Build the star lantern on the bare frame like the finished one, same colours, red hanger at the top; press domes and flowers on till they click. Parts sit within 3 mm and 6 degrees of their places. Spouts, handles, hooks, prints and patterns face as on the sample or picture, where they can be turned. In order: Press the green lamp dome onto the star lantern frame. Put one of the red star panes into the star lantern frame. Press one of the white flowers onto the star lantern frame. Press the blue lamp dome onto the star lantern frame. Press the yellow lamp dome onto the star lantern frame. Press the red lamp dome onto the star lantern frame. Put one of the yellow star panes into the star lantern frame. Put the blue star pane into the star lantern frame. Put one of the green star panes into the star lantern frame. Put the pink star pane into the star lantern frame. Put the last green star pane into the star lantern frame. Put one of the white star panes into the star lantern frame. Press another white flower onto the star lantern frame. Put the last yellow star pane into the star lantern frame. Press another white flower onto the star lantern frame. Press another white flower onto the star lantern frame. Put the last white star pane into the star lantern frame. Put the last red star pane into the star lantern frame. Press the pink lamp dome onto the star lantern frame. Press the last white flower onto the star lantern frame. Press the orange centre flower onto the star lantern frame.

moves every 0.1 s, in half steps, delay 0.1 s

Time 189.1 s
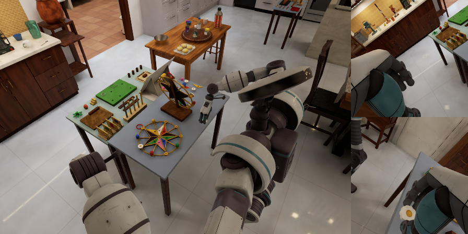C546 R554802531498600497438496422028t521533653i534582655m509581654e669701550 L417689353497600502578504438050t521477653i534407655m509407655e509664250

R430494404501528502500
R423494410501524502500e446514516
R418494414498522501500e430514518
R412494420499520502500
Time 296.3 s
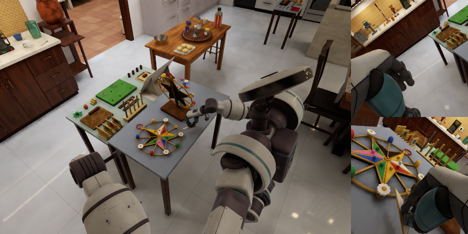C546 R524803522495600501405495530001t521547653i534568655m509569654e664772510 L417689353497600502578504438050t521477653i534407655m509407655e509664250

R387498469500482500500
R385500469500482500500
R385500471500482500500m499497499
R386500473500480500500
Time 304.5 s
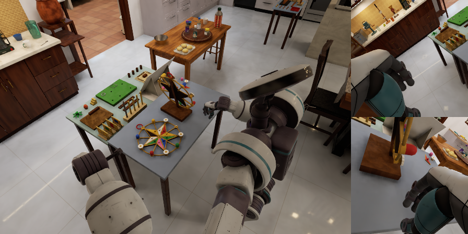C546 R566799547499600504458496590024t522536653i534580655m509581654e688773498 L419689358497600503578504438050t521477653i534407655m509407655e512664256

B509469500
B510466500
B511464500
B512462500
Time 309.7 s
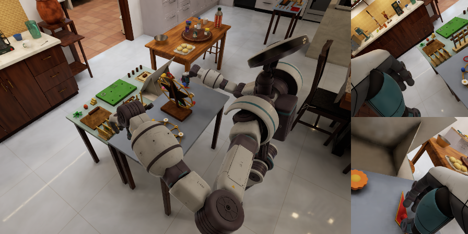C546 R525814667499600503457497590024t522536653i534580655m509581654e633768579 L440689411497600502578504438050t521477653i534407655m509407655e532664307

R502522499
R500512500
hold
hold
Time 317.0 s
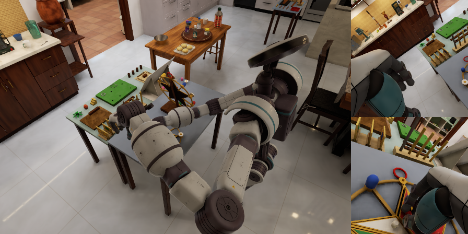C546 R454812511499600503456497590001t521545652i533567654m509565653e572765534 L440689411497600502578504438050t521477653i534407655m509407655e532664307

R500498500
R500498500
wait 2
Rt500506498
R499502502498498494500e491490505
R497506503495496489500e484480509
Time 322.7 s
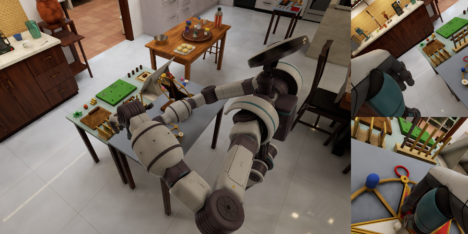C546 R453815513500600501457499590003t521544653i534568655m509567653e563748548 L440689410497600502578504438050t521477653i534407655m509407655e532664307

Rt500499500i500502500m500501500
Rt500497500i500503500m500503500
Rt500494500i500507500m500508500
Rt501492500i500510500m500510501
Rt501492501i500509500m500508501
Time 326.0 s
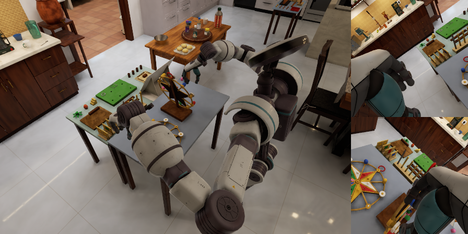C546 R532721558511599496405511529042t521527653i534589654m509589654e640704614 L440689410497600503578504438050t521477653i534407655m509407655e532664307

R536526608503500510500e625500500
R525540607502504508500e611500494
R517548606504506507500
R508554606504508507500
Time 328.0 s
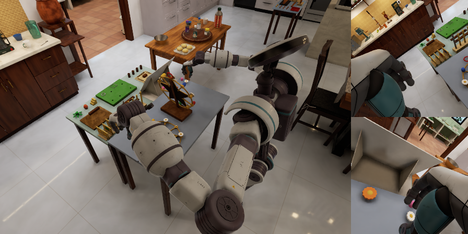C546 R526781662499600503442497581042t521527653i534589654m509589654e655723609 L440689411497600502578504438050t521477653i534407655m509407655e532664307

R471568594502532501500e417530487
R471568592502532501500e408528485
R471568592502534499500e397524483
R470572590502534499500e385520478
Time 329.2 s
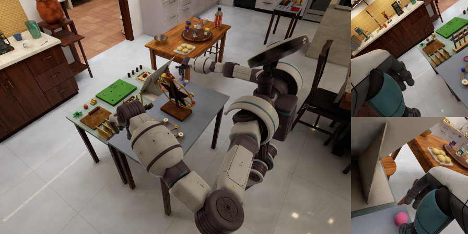C546 R517809698501600503482497598042t521527653i534589654m509589654e608729599 L440689410497600502578504438050t521477653i534407655m509407655e532664307

hold
hold
R496500499
hold
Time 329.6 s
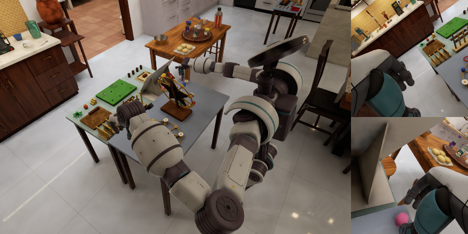C546 R516809698501600503482497598042t521527653i534589654m509589654e608729599 L440689411497600502578504438050t521477653i534407655m509407655e532664307

hold
R500500500
hold
R500504500
R502514499
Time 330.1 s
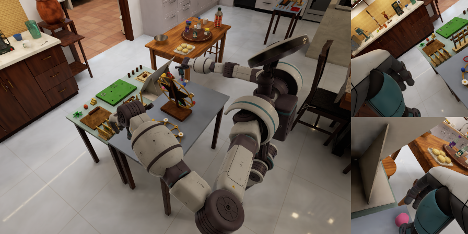C546 R516809698501600503482497598042t521527653i534589654m509589654e608729598 L440689411497600502578504438050t521477653i534407655m509407655e532664307

R504526499
R504532499
R502532499
R500526500
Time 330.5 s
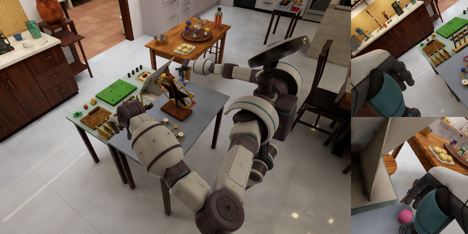C546 R516815698501600503482497598042t521527653i534589654m509589654e605731597 L440689411497600502578504438050t521477653i534407655m509407655e532664307

R500518500
R500508500
hold
hold
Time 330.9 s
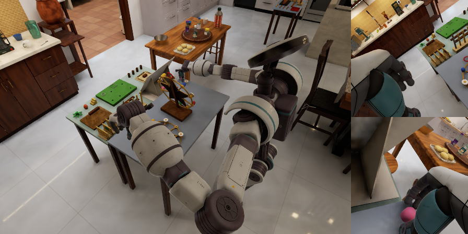C546 R516817698501600503482497598042t521527653i534589654m509589654e604732596 L440689410497600502578504438050t521477653i534407655m509407655e532664307

Rt500504500i500497500m500497500
Rt500505500i500495500m500496500
Rm500496500
Rt500504500i500495500m500496500
Rt500503500i500495500m500496500
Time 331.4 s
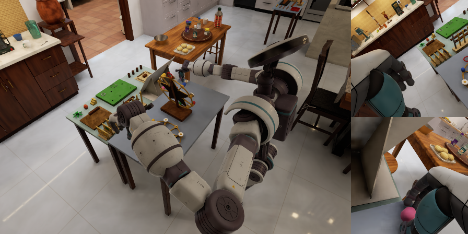C546 R516817698501600503482497598032t522532653i534584654m509585654e604732596 L440689411497600502578504438050t521477653i534407655m509407655e532664307

Rt500503500i500495500m500496500
Rt500504500i500495500m500496500
Ri500495500m500496500
Rt500504500i500495500m500496500
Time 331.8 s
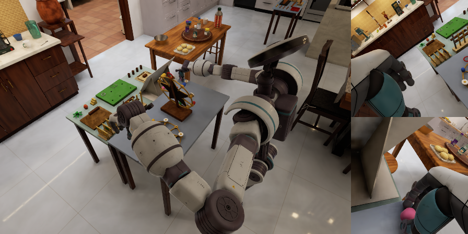C546 R516817698501600503482497598022t522536653i534577655m509580654e604732596 L440689411497600502578504438050t521477653i534407655m509407655e532664307

Rt500499500i499500500m500496500
Rt500501500i500499500m501500500
Rt501513497i499494498m500496498
Rt502523493i499489496m499492496
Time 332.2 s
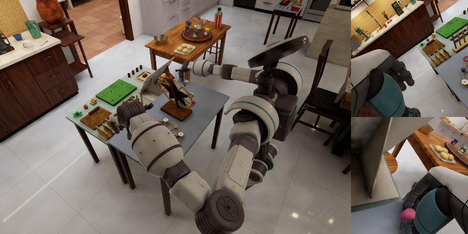C546 R516817698501600503482497598020t522536653i534576655m509578654e604732596 L440689410497600502578504438050t521477653i534407655m509407655e532664307

Rt502520494i498490497
Rt502519494i498490497m500491496
R500500500t502519494
Rt502520494i498489496m500490496
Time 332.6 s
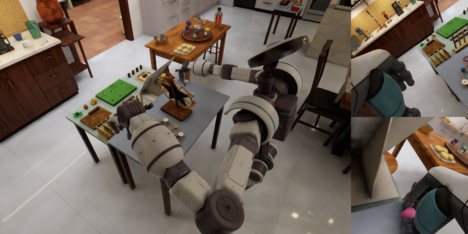C546 R516817698501600503482497598018t522538653i534575655m509578654e604732596 L440689411497600502578504438050t521477653i534407655m509407655e532664307

hold
Rt502521493
hold
Rt502522493i498489496m499489496
R502500501i498488496
Rt502523493
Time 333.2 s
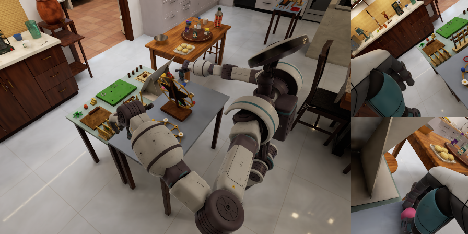C546 R516817698501600503482497598017t521538653i534575654m509578654e604732596 L440689411497600502578504438050t521477653i534407655m509407655e532664307

hold
Rt503524492m500488495
hold
R502496499t503525492i498487496
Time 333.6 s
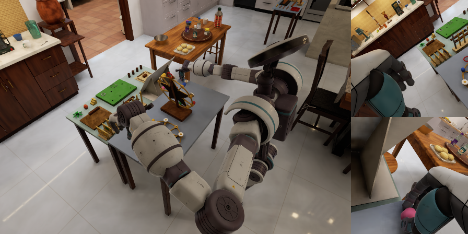C546 R517817698501600503482497598017t521538653i534575654m509577654e604732596 L440689411497600502578504438050t521477653i534407655m509407655e532664307

R501484498t503526491m499487495
R502466491498498501500
R503444474496496499500
R507426454496494499500e581488534
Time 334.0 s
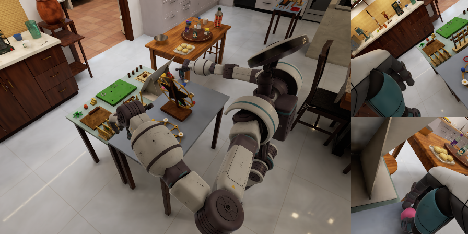C546 R517811696501600502481498598017t522538653i534575655m509577654e611731599 L439689411497600502578504438050t521477653i534407655m509407655e532664307

R508416437493492498500e590482536
R511412426491490498500e582480532
R512416419489488497500
R509414418489488497500
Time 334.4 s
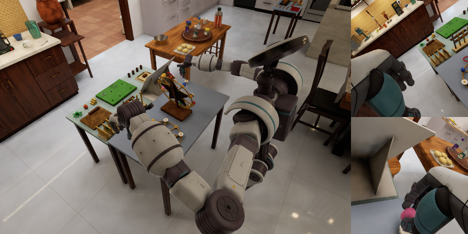C546 R519794682502600499475502597017t522538653i534575655m509577654e629728605 L440689411497600502578504438050t521477653i534407655m509407655e532664307

R509420416489486497500
R510422414489486497500
R510420416489486497500e542472515
R510420414491484497500e536470515
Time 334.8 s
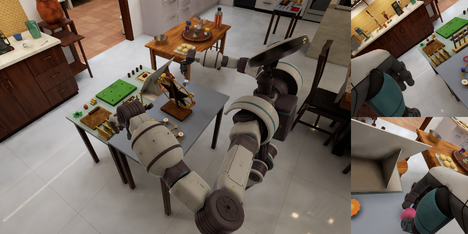C546 R521778664504600493466508594017t522538653i534575655m509577654e639724608 L440689411497600502578504438050t521477653i534407655m509407655e532664307

R510422414491484497500e529472512
R509424410490482495500
R509422412491482497500
R509424410491480497500
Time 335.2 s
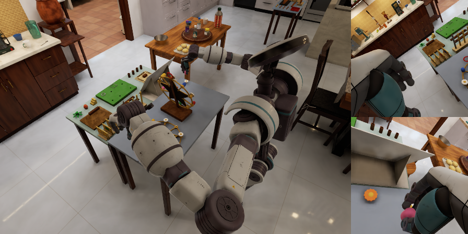C546 R524762646507599489455513589017t522538653i534575655m509577654e646719611 L440689410497600502578504438050t521477653i534407655m509407655e532664307

R509426410493480496500
R508424408493478496500
R508428408493476496500e507472508
R510430407494474495500
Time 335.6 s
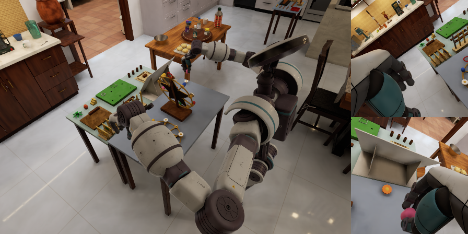C546 R526747628511599487443517580017t522538653i534575655m509577654e648715612 L440689411497600502578504438050t521477653i534407655m509407655e532664307

R510430405495470497500
R508432402496468499500 L500500500
R508434400498466499500
R506436400500462500500
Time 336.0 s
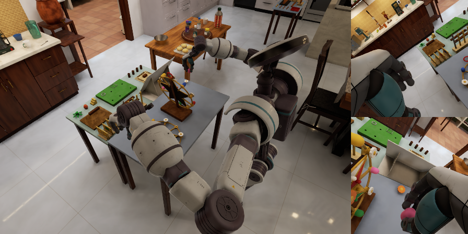C546 R528733608514598489427518566017t522538653i534575655m509577654e649710613 L440689411497600502578504438050t521477653i534407655m509407655e532664307

R504442401500460500500
R505448403499460502500
R504458407499460504500
R503464412500460506500e494490502
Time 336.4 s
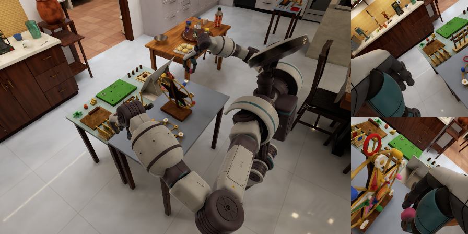C546 R530722589515599494411516544017t522538653i534575655m509577654e646708613 L440689410497600502578504438050t521477653i534407655m509407655e532664307

R502472416500460508500
R501476418501460510500
R497488420501462512500
R494494423500462513500
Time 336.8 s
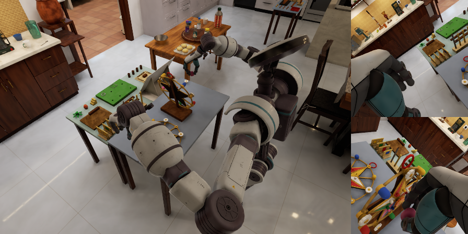C546 R530718572509600499402509518017t522538653i534575655m509577654e645708613 L440689410497600502578504438050t521477653i534407655m509407655e532664307

R492504425498462515500
R491512426499464517500
R487524422497466520500
R483532422496466522500
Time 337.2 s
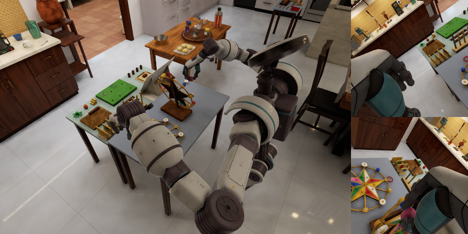C546 R528720557497600500400497493017t522538653i534575655m509577654e645714612 L440689411497600502578504438050t521477653i534407655m509407655e532664307

R479548421495468524500
R475562422493472527500
R470576426491478526500
R468586432490486524500
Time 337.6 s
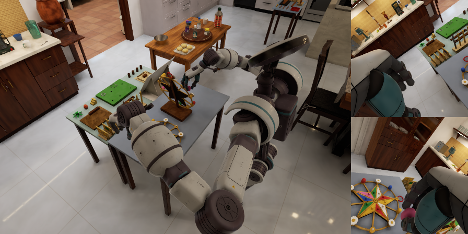C546 R522731541480598495406480474017t522538653i534575655m509577654e647727608 L440689410497600502578504438050t521477653i534407655m509407655e532664307

R465594439494496521500
R464600448495506518500
R463604459497516511500
R464606469498526507500
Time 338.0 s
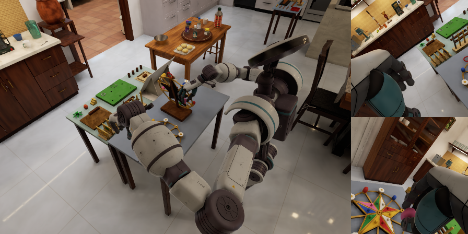C546 R515751530469595492408468477017t522538653i534575655m509577654e647744599 L440689411497600502578504438050t521477653i534407655m509407655e532664307

R467598479501534502500e484590438
R471588488501540498500e477584436
R474576497500542494500e469574438
R477572500500540492500
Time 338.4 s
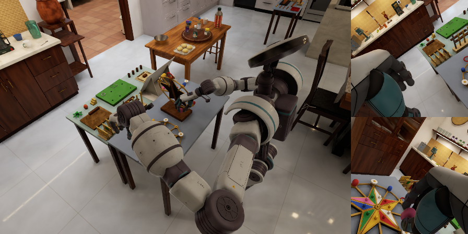C546 R509769527470595499405470501017t522538653i534575655m509577654e643761586 L440689410497600502578504438050t521477653i534407655m509407655e532664307

R478564504501540489500
R479560506501540489500
R481558508499540488500
R484558509499540488500
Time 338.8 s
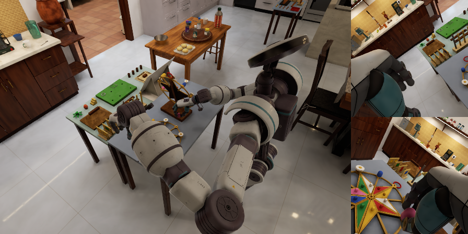C546 R505782528478597505406477527017t522538653i534575655m509577654e637772575 L440689410497600502578504438050t521477653i534407655m509407655e532664307

R483554511499540488500
R483554513497540488500e461530451
R484554515495540489500e462526455
R486554515494538487500e464524454
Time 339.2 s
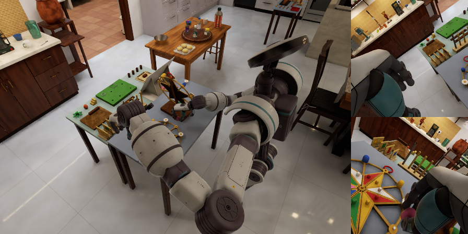C546 R503793531488599507416486552017t522538653i534575655m509577654e629779565 L440689410497600502578504438050t521477653i534407655m509407655e532664307

R487556514494538487500e465524452
R488554516493538490500e470520455
R489552514493532492500
R493544511496524493500
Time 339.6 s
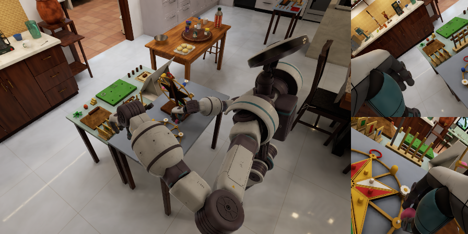C546 R501804534497600503431495572017t522538653i534575655m509577654e624783556 L440689410497600502578504438050t521477653i534407655m509407655e532664307

R496538507499514496500t504526491i497486495m499487494
R499532502499506498500
R501520502
R500506500
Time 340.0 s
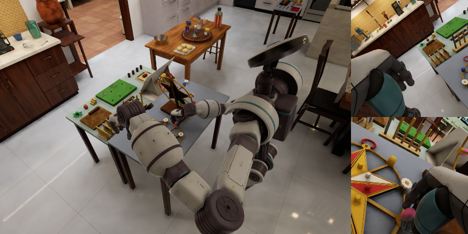C546 R500810534499600502435498576017t522538653i533575655m508577654e623785553 L440689411497600502578504438050t521477653i534407655m509407655e532664307

hold
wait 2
R498502501
R498504499
R499508498
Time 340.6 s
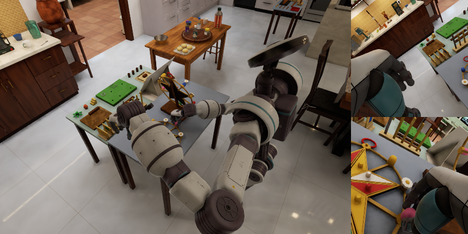C546 R500810534499600503435497576017t522538653i533575655m508577654e623785552 L440689410497600502578504438050t521477653i534407655m509407655e532664307

R500510500
R500512500
R500512500
R500512500
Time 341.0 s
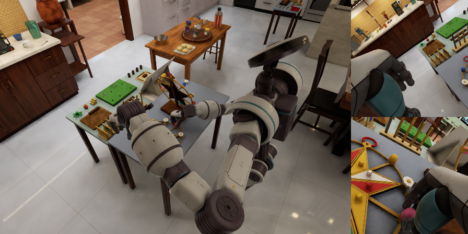C546 R500812534499600503435497576017t522538653i533575655m508577654e624785552 L440689411497600502578504438050t521477653i534407655m509407655e532664307

R500512500
R500512500
R500512500
R500516500
